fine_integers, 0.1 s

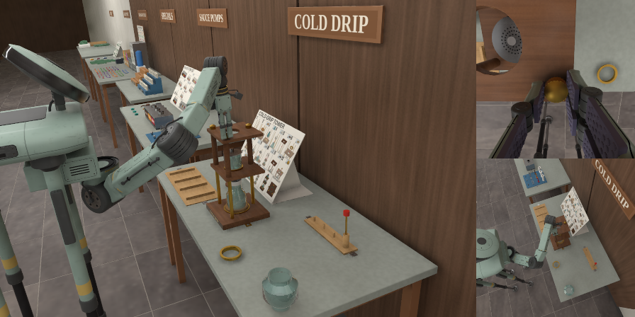R 686 32 395, 6 2 -100, -2 -100 -2, 23. Base. Camera 212 -1287 854, 34 86 -38, 92 -39 -7
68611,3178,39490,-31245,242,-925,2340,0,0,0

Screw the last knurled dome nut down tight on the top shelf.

68722,3090,39190,-30200,7236,-752,1374,-6,-5,-2
